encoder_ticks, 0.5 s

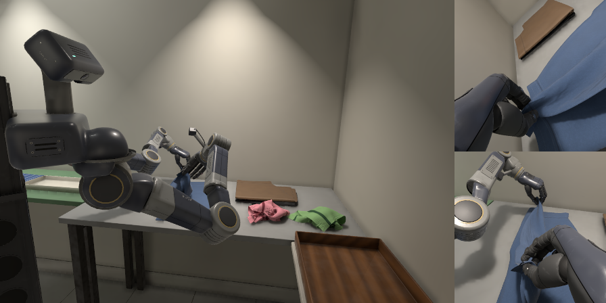R joints 17 64 -50 86 87 -79 23, 449 81 957, -50 46 -74, 68 73 0, 0, tips 15 44 122, 23 58 126, 4 57 126, -12 50 122, -28 52 109. L joints 12 74 55 49 -9 -100 -85, 630 395 865, 11 -4 -99, -74 66 -11, 0, tips 17 -46 121, 16 -62 126, 4 -58 125, -12 -53 122, -28 -54 109. Torso joints 452. Base. Camera -60 -797 1259, 63 75 -21, 77 -64 2
2239,2774,1480,3023,3038,1154,2311,0,15,44,122,23,58,126,4,57,126,-12,50,122,-28,52,109,2185,2889,2670,2606,1941,910,1086,0,17,-46,121,16,-62,126,4,-58,125,-12,-53,122,-28,-54,109,452,0,0,2048

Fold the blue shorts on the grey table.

2267,2732,1485,2951,3049,1142,2193,0,20,74,106,20,36,116,5,45,120,-12,51,122,-28,52,109,2158,2871,2656,2605,1929,958,1108,0,20,-72,106,20,-38,116,5,-48,121,-12,-53,122,-27,-55,109,452,0,0,2048
